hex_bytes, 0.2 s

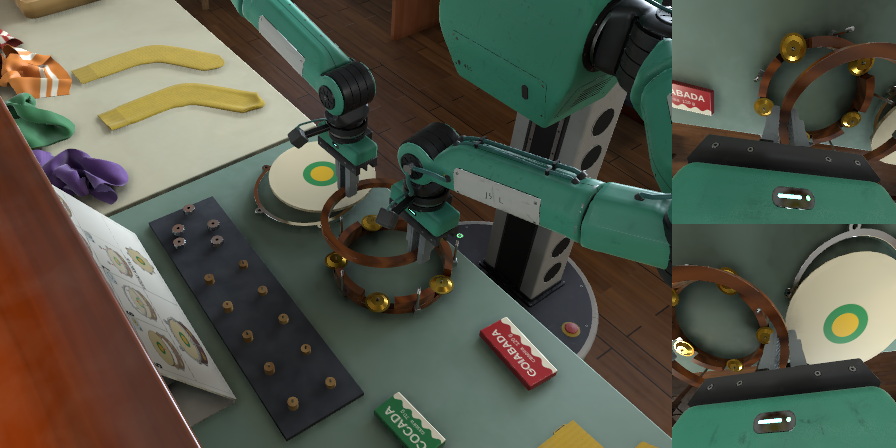R 9 784 881, 0 100 0, -60 0 80, 14. L 125 786 721, 0 100 1, -59 -1 81, 14. Base. Camera 877, -1 71 71, 100 1 0

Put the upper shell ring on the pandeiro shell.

81E6B080E800800800EAC8286A7804800800800EA2800800800
